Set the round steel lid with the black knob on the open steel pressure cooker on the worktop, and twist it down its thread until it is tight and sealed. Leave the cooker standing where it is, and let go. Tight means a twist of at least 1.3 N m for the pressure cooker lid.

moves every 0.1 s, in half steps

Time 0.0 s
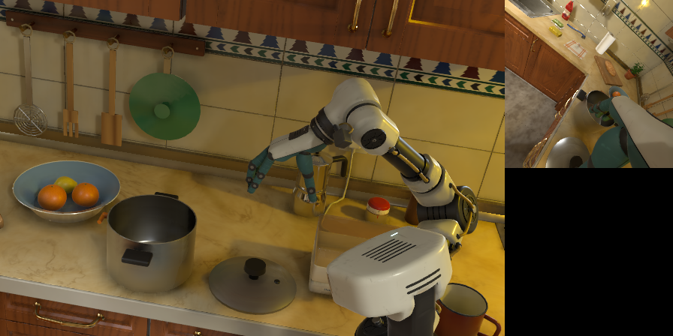C528 R535657521500600500401500514096t515488623i521606624m504606625r487607622l472604602e618662525

R500494496
R500492496
R503484497e496500506
R503476497e495492510
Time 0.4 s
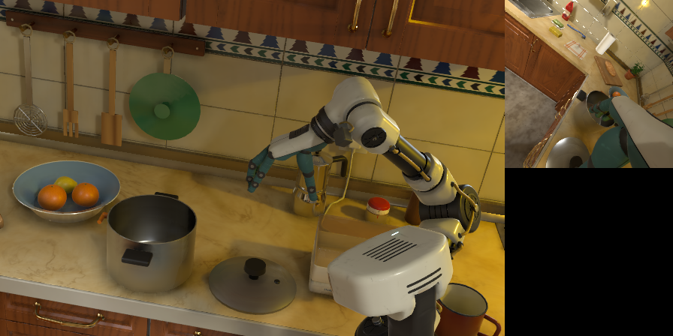C528 R535656521500600500401500514096t515488623i521606624m504606625r487607622l472604602e619660525

R503464497501500502500e496480512
R502458495e499468509
R502448495e505452502
R501440497e513434495
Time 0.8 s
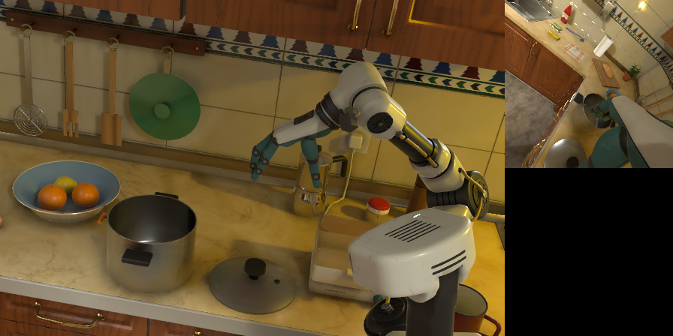C528 R535649521499600500401499514096t515488623i521606624m504606625r487607622l472604602e621652525

R501434497e520420484
R499438496e517426487
R499444496e508442499
R499448496e504448505
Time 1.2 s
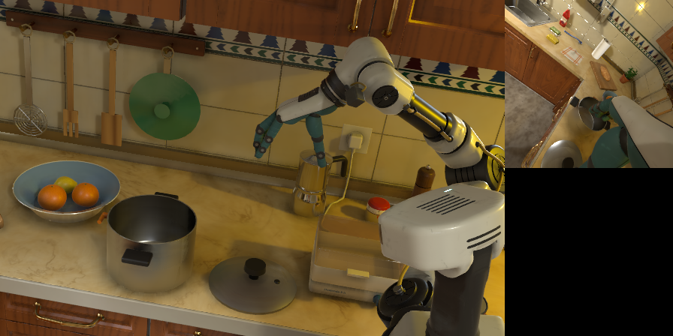C528 R536636521499600500401499514096t515488623i521606624m504606625r487607622l472604602e625636521

R497448499e505450502
R497450497e504452505
R499450496e502454506
R499450496e503452503
